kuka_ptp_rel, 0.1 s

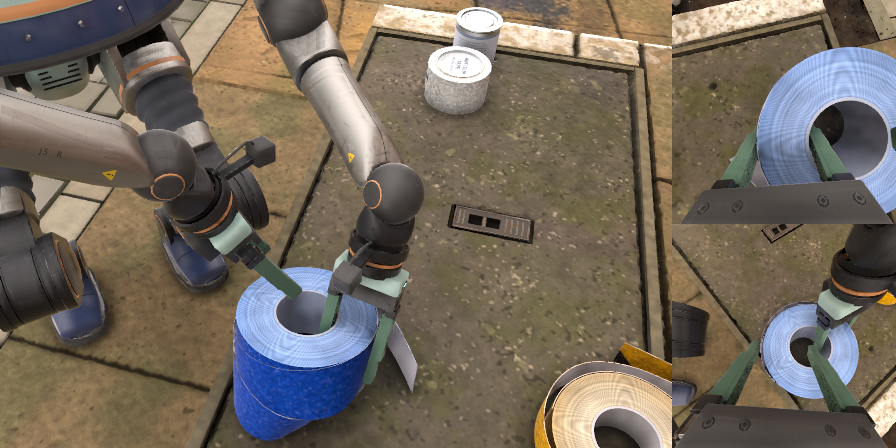R joints 78 -5 -126 74 87 -28 171, 391 133 173, 5 43 -90, 100 4 7, 70. L joints 20 10 -11 62 -142 65 -56, 502 169 83, 25 -40 -88, -81 -58 3, 54. Torso joints 92. Camera 844 -43 794, -58 33 -75, 49 87 0

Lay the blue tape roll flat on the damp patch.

R: PTP_REL {A1 -1.13, A2 4.21, A3 2.22, A4 2.81, A5 -1.42, A6 0.89, A7 -1.56}
L: PTP_REL {A1 1.06, A2 0.21, A3 -1.78, A4 -2.26, A5 -1.33, A6 -0.30, A7 2.27}
L: GRIP(14.6)
SET_torso({t1 -0.8})
